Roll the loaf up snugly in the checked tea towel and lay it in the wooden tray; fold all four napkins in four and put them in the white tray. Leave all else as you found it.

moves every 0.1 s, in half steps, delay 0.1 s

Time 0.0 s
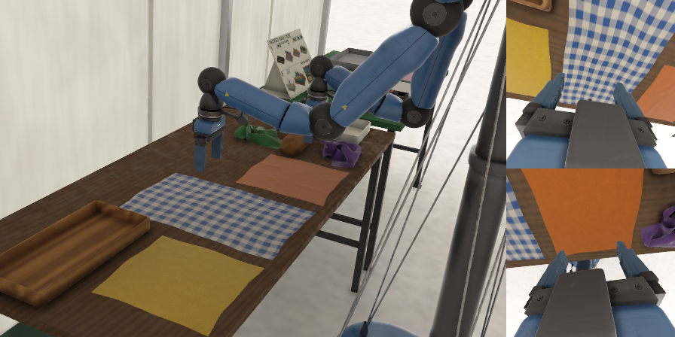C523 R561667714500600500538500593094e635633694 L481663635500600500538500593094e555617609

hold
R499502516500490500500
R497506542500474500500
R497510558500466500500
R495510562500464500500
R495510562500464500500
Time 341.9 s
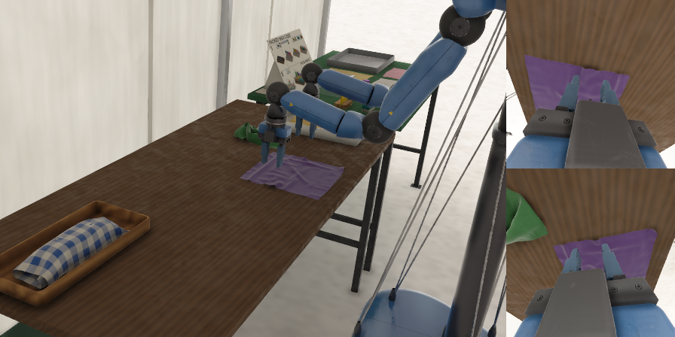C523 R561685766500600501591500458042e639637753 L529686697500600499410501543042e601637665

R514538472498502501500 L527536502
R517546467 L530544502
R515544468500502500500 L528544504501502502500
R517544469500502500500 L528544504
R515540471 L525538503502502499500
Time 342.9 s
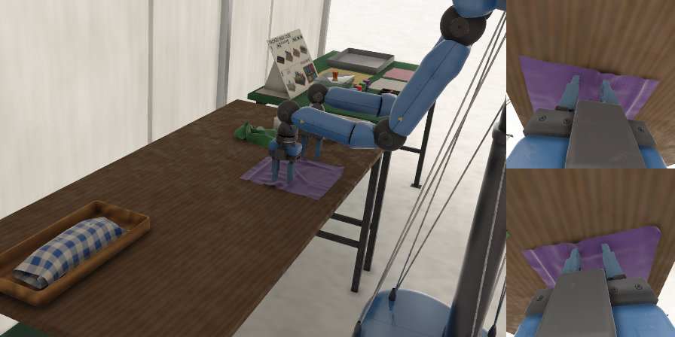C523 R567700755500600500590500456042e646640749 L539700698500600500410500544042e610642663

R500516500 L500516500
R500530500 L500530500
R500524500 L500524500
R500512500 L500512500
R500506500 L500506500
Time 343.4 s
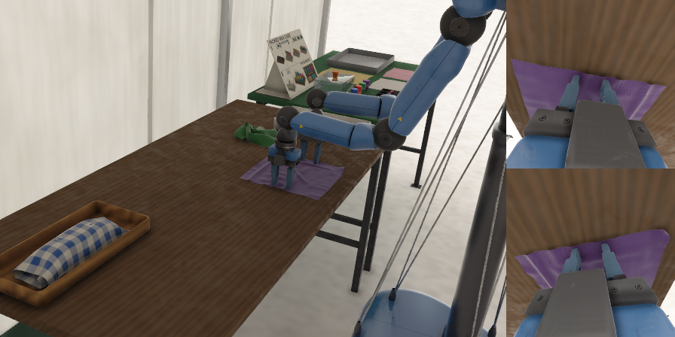C523 R567705755500600500590500456042e646640749 L538705698501600500410500544042e610641663

R502506499 L502506499
hold
hold
R500502500500502500490 L500504500500500500490
R500502500500502500490 L500502500500500500490
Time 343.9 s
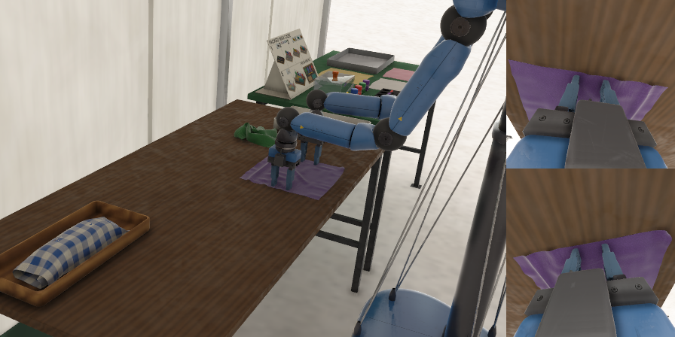C523 R567706755500600500590500456042e646640749 L538706698500600500410500544042e610641663

R500502500500500500490 L502502499500500500490
hold
hold
hold
R500502500500500500503
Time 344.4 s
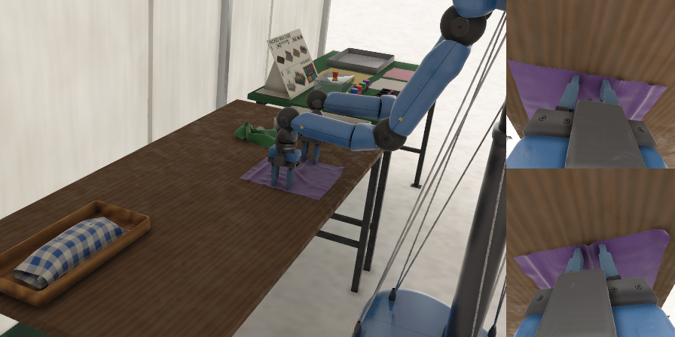C523 R567706755500600500590500456032e646640749 L539706698500600500410500544042e610642663

hold
hold
L500504500500500500503
R500502500500500500490 L500504500500500500494
R500502500500500500490 L500502500500500500490
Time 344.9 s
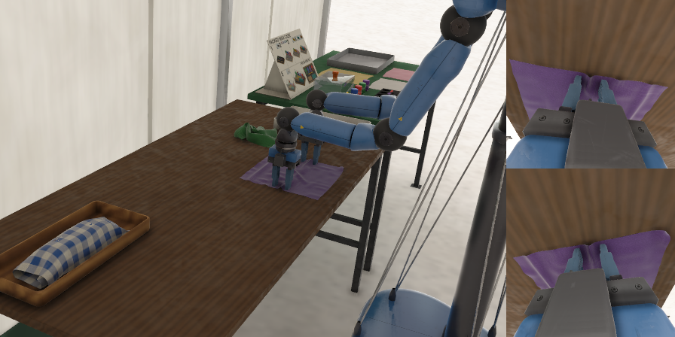C523 R567706755500600500590500456035e646640749 L538706698500600500410500544035e610642663

R500502500500500500490 L500502500500500500490
L500504500500500500490
hold
R500502500500500500503 L502502499500500500503
R500502500500500500494 L500502500500500500494
L500504500500500500490
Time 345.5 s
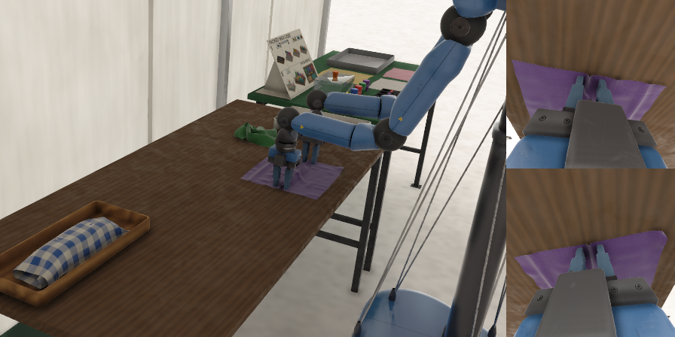C523 R567706755500600500590500456027e646640749 L539706698500600500410500544028e610642663

R500502500500500500490 L500502500500500500490
R500502500500500500490 L500502500502500499490
hold
R500502500500500500503 L500504500500500500503
R500502500500500500494 L500504500500500500494
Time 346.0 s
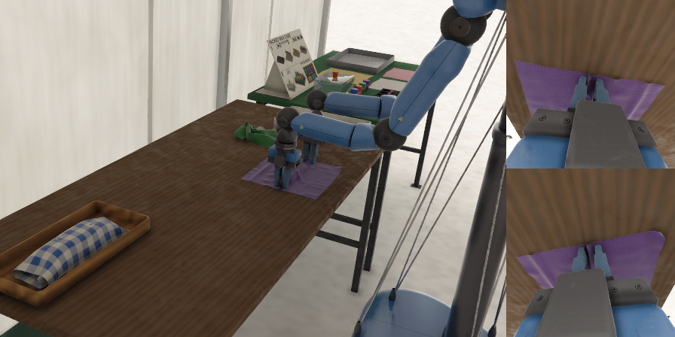C523 R567706755500600500590500456019e646640749 L538706698500600500410500544021e610642663

R500502500500500500490 L502502499500500500490
R500502500500500500490 L502502499500500500490
hold
R500502500498500501503 L500504500500500500503
hold
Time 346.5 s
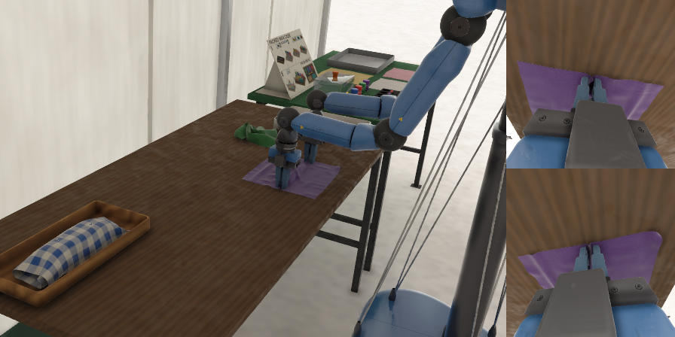C523 R567706755500600500590500456011e646640749 L539706698500600500410500544011e610642663

hold
R500502500499500498496 L500504500499500498493
hold
hold
hold
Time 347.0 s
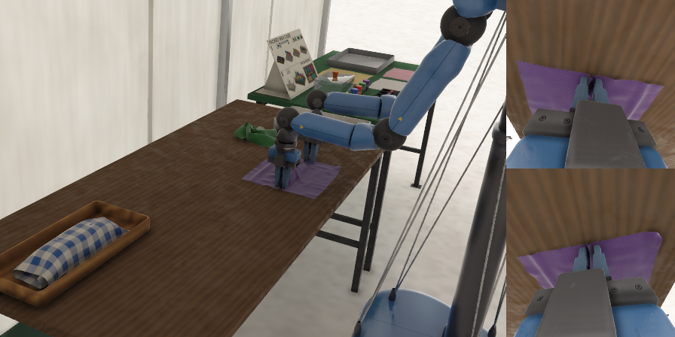C523 R567706755500600499590500456009e646640749 L539706698500600500410500544014e610641663

R500502500500500500504
L500502500500500500504
R500502500500500500495 L500502500500500500495
hold
hold
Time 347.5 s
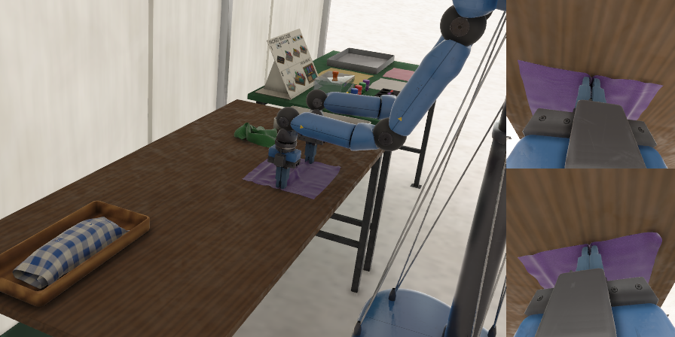C523 R567706755500600499590500456007e646640749 L538706698500600500410500544002e610642663

hold
hold
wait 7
R500498500 L502498499
R500484500e500482500 L502484499e502482499
R498466501e500464500 L500466500e500464500
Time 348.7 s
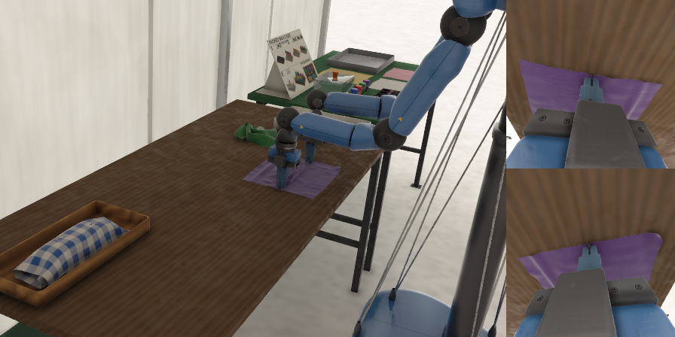C523 R567705755500600499590500456002e646639749 L539705698500600500410500544002e610640663

R498454501e500456500 L500456500e498456501
R503456500e500458500 L503456500e500458500
R502462499e500458500 L500462500e500458500
R500478500e500470500 L500478500e500470500
hold
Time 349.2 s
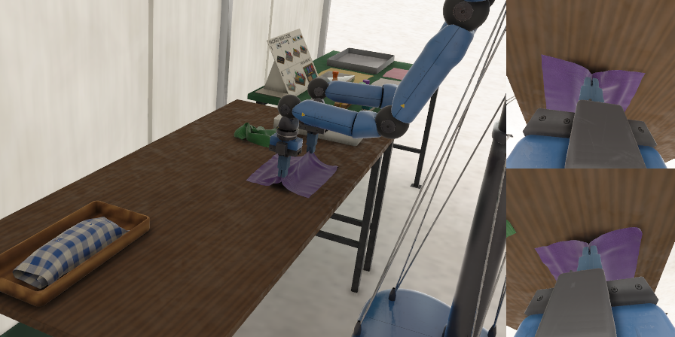C523 R567694755500600499590500456002e646628749 L539694698500600500410500544002e610629663

hold
hold
hold
hold
R508482497502500503500 L508480497502500503500
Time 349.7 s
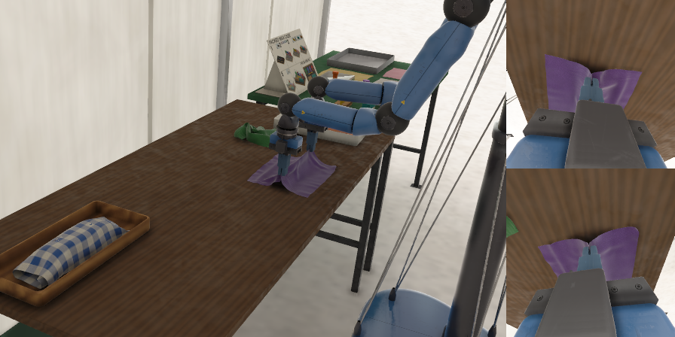C523 R567694755500600499590500456002e646628750 L539694698500600500410500544002e610629663

R515464493505500506500 L516464495505500506500
R523458490506500508500 L524460492503500508500
R529460488506500508500 L529460488503500508500
R531462488503500508500 L533460487505500509500
R533462484503498508500 L536460485505500509500
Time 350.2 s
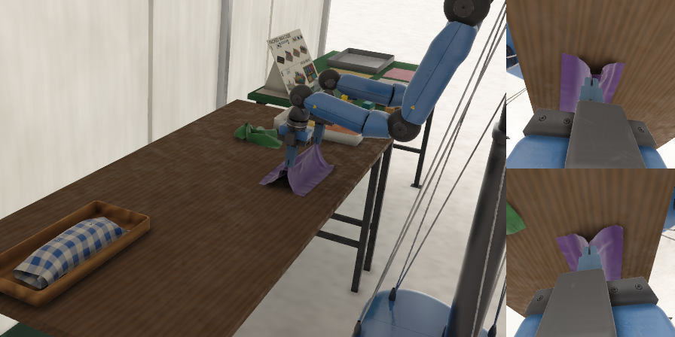C523 R573684753492600504589508456002e657632748 L545684695492600504410491544002e621633658

R541458481505498509500 L542458483505500509500
R547456479506500511500 L550456479505500509500
R557454476507500512500 L559456475506498511500
R566456471507498512500 L566458471507498512500
R568466470506498511500 L570466469507500512500
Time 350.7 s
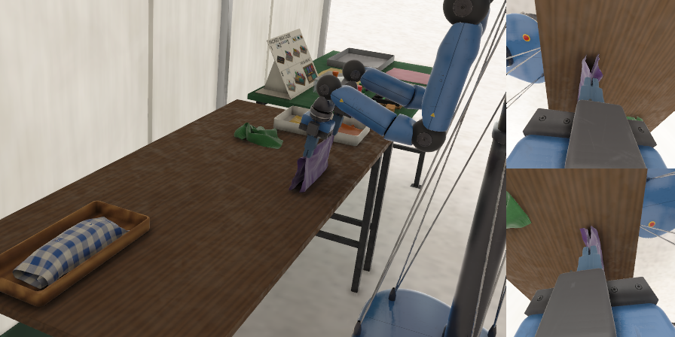C523 R587672746481598509588521458002e675636746 L560672689482598509412480542002e639636649

R565478470506500511500 L567476469506500511500
R562488472505500509500 L562488472505498509500
R559498475503500508500 L559498475503500508500
R556502474502500506500 L557502476502500506500
R556502474502500506500 L556502474502500506500
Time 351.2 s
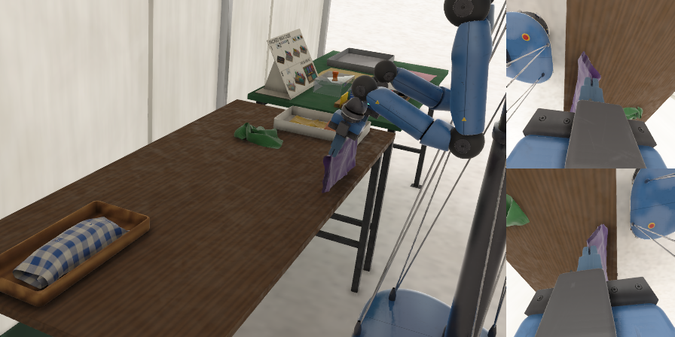C523 R605668739473595513586530459002e694635750 L577668682473596513414470541002e661633637

R557504476503500508500 L556504474503500508500
R553506477503500508500 L553506477503500508500
R532504485 L532504485
L509502495
hold
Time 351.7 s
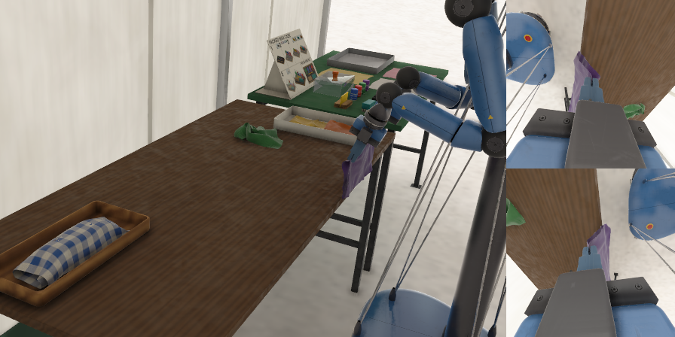C523 R615669734469594515585535460002e705633756 L588669677469594515415466540002e674628628

hold
hold
L502498499
hold
hold
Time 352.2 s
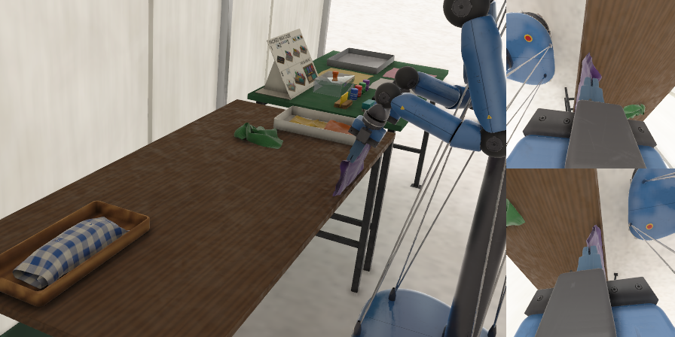C523 R615669734469594515585534460002e704633756 L588669677469594515415466540002e674628628

hold
hold
hold
hold
hold
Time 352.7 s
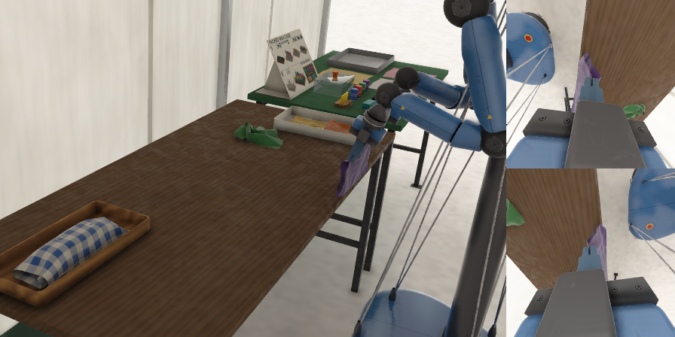C523 R615669734469594515585534460002e704633756 L588669677469594515415466540002e674628628

hold
hold
hold
hold
hold
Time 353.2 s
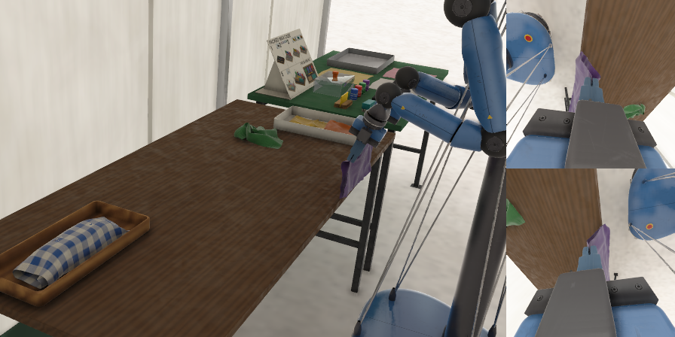C523 R615669734469594515585534460002e704633756 L588669677469594515415466540002e674628628

hold
hold
hold
hold
hold
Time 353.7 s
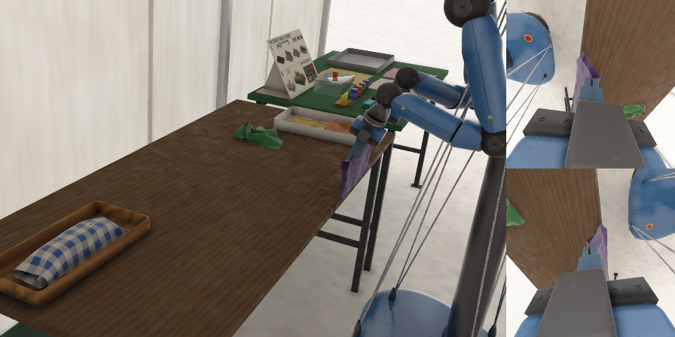C523 R615669734469594515585534460002e704633756 L588669677469594515415466540002e674628628

hold
hold
hold
hold
hold
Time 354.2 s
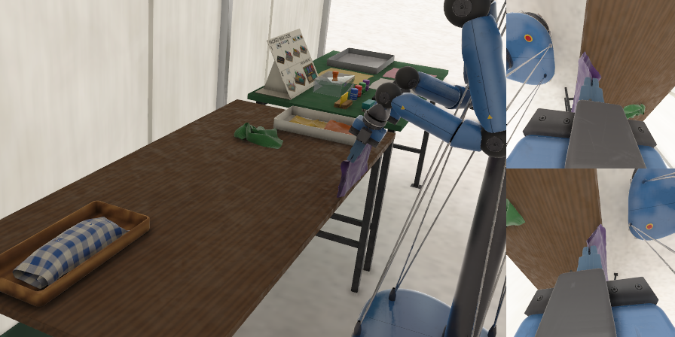C523 R615669734469594515585534460002e704633756 L588669677469594515415466540002e674628628

hold
hold
hold
hold
hold
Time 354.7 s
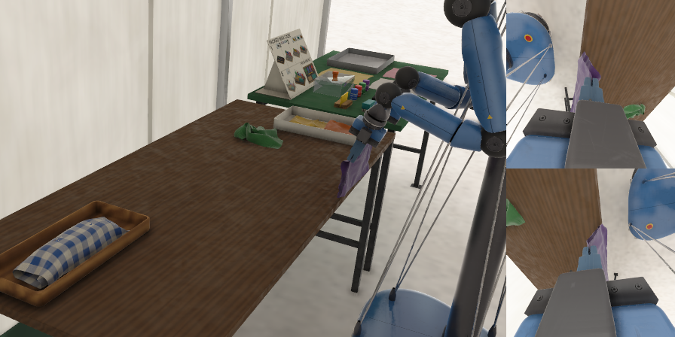C523 R615669734469594515585534460002e704633756 L588669677469594515415466540002e674628628

hold
hold
hold
hold
hold
R502530499498500497500 L500530500498500497500
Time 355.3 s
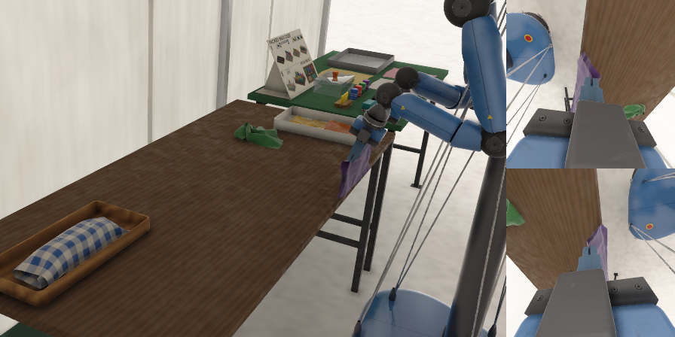C523 R615669734469594515585534460002e704633756 L588669677469594515415466540002e674628628

R502562499498500494500 L503562500498500494500
R502566499497500492500 L503566500497500492500
R500558500495500491500 L500558500497500492500
R489552506495500491500 L488552504495500491500
R477548510495500491500 L476548508495500491500
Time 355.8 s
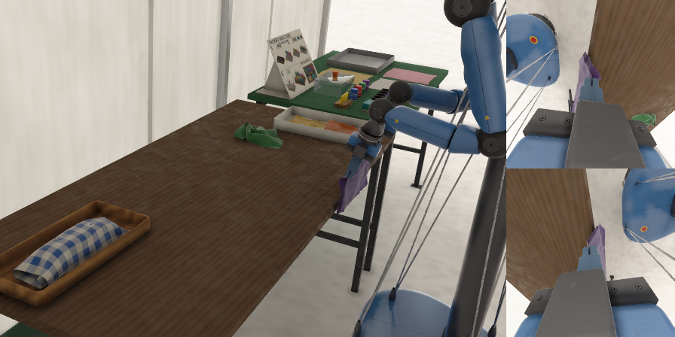C523 R614686735477597512587526459002e703634754 L587686677476596511413474541002e670630631

R464540515495500491500 L464540515495500491500
R452532520495500491500 L453534521494500489500
R446526522494500489500 L447526523496500488500
R446520524494500489500 L446520522496500488500
R444514526495500491500 L444514523494500489500
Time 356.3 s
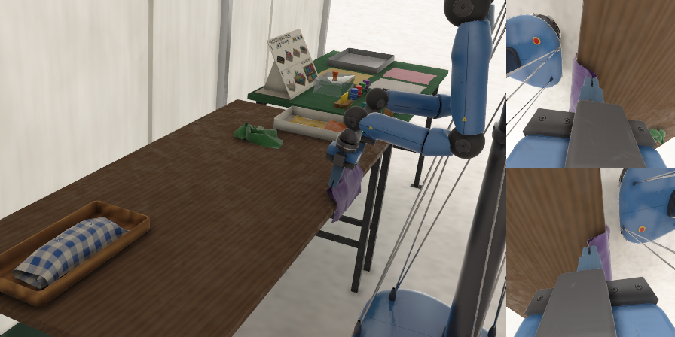C523 R601695740487599507589515458002e688636748 L574695683487599507411485542002e653635641

R443512524495500491500 L442510527494500489500
R444510526494500489500 L442510527495500491500
R444510526494500489500 L442510527495500491500
R442510527496500488500 L442510527494500489500
R443510524496500488500 L444510526493500488500
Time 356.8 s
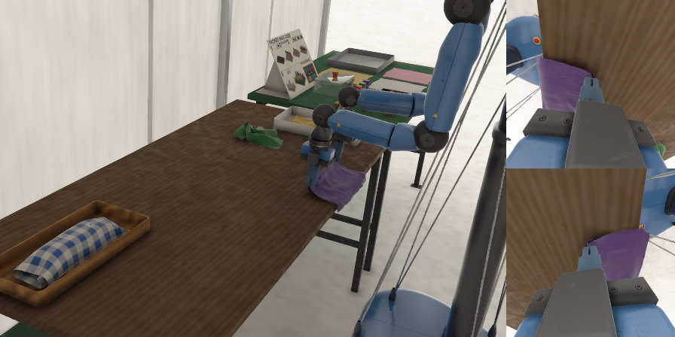C523 R585698747497600502590503457002e667635747 L558698690497600502410496543002e631635653

R444508526494500489500 L444510523495500486500
R447508523494500489500 L447508523496500488500
R453510521493500488500 L453508521494500489500
R461510518496500488500 L461510518494500489500
R468508515495500491500 L469508516495500491500
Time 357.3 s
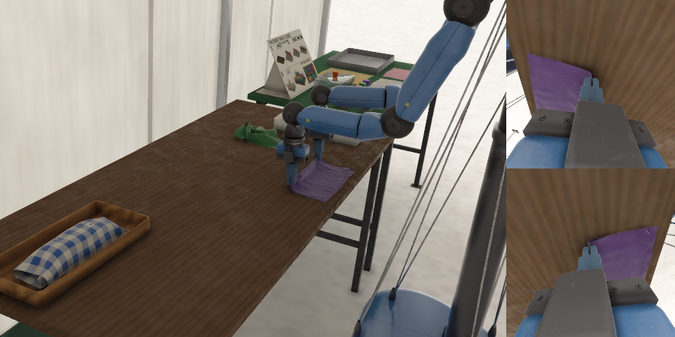C523 R571701753509600496590491457002e645627749 L544701696509600496410510542002e610629663

R476508511495500491500 L477508513495500491500
R482508509497500492500 L482510509497500492500
R488508507497500492500 L486510505497500492500
R494506502 L494504502
hold
